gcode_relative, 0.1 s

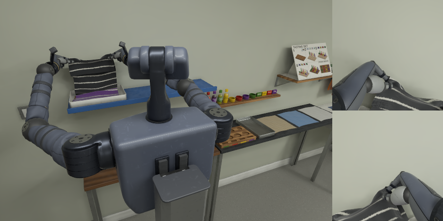R 807 36 1555, 60 75 -28, 79 -51 34, 0, tips 15 39 125, 16 52 126, 7 45 63, -10 43 56, -22 42 51. L 810 254 1550, 58 -77 -27, -80 -49 -34, 0, tips 15 -40 126, 17 -53 126, 7 -45 63, -10 -43 56, -22 -42 51. Base. Camera -455 174 1816, 83 -32 -45, -37 -93 -1

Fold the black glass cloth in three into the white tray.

T1 G91 G1 X-4.7 Y0.5 Z-3.4 A-0.2 B0.3 C0.5 S0.0
T2 G91 G1 X-4.4 Y0.1 Z-3.6
